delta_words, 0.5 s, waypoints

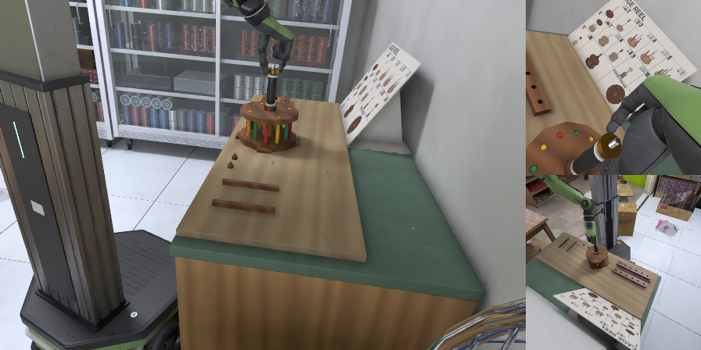R 44 205 987, 3 100 0, 89 -3 45, 20, tips 10 22 124, 20 68 126, 7 44 66, -10 42 59. Base. Camera 1169, 3 48 88, 100 -7 0

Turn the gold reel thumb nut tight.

R up 1 tipright 1 close 19t497520499i505479497m500500503r500499502 B500500500
